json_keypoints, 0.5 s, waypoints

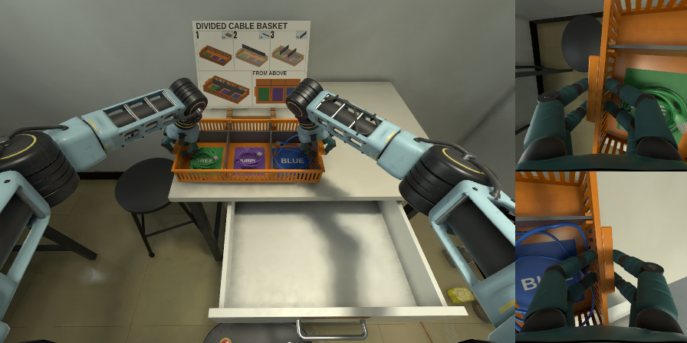R 620 -188 820, 19 -36 -91, -8 -93 35, 17, tips 18 -14 130, 19 19 131, -19 18 131, -19 -14 130. L 623 238 820, 19 36 -91, 7 -93 -35, 16, tips 19 12 130, 19 -20 131, -19 -19 131, -19 12 131. Base. Head 0 52. Camera 132 0 1324, 62 0 -79, 0 -100 0
{"right": {"points": [597.6, -144.2, 929.8, 621.8, -170.6, 813.8, 618.9, -204.7, 826.7], "thumb": [18.5, -13.9, 130.3], "index": [18.6, 18.8, 130.9], "middle": [-18.6, 17.7, 130.9], "ring": [-18.6, -13.9, 130.1]}, "left": {"points": [599.4, 194.6, 929.9, 624.0, 220.6, 813.9, 621.4, 254.6, 826.7], "thumb": [18.5, 12.3, 130.0], "index": [18.6, -20.3, 131.1], "middle": [-18.6, -19.3, 131.0], "ring": [-18.6, 12.4, 130.6]}, "base": [0.0, 0.0, 0.000], "head": [-0.001, 0.902]}

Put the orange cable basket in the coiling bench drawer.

{"right": {"points": [541.8, -181.4, 963.5, 566.1, -216.6, 850.9, 564.3, -236.8, 859.0], "thumb": [18.5, 5.9, 120.5], "index": [18.6, -13.1, 114.8], "middle": [-18.6, -13.8, 114.2], "ring": [-18.6, 14.3, 114.8]}, "left": {"points": [542.9, 153.4, 963.9, 567.1, 188.6, 851.3, 565.6, 208.5, 859.2], "thumb": [18.5, -5.7, 120.9], "index": [18.6, 11.5, 115.3], "middle": [-18.6, 12.2, 115.2], "ring": [-18.6, -17.6, 113.2]}, "head": [-0.002, 0.903]}
